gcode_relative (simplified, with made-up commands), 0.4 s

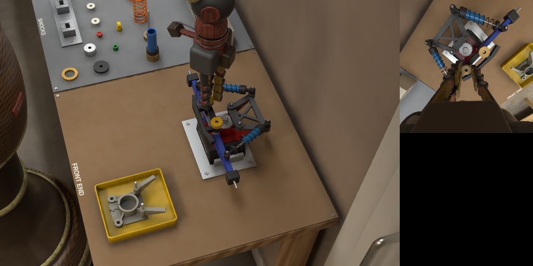R 653 9 149, 1 -1 -100, -31 -95 0, 22. Camera 738 -822 1191, -7 57 -82, 99 15 2

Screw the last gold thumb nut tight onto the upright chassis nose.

G91 G1 X0.4 Y0.1 Z0.0 A0.2 B0.0 C-47.9 S12.4
